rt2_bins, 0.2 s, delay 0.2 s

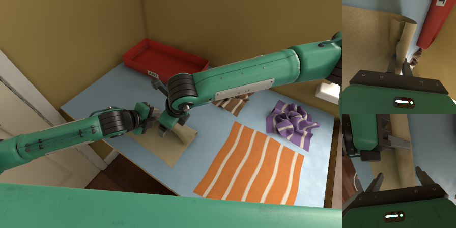R 445 32 71, 16 17 -97, 85 -52 6, 93. L 507 82 29, 59 -56 -58, 50 -31 81, 17. Base. Head 4 54. Camera 127 6 573, 58 4 -81, 7 -100 0

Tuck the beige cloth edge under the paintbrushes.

0 124 131 121 126 124 128 54 128 128 128 128 128 128 218 128 128 128 128 128
